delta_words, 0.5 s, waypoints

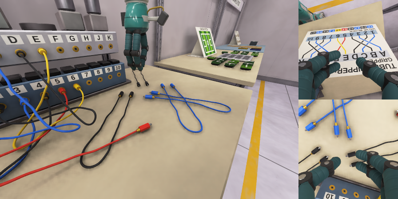R -31 83 356, 0 100 2, -34 2 -94, 25, tips 0 -22 146, 12 20 146, -12 20 147. L -428 -155 -307, 0 100 -2, -88 -1 -47, 27, tips 0 22 146, 12 -21 147, -12 -21 147. Base. Head -46 32. Camera 207, 0 52 85, 100 0 0

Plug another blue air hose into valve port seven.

R right 22 down 47 near 10 tipnear 1 ccw 4 open 1t500500500i500500500m500500500 L right 0 open 1t500499500i500501500m500500500 B500500500
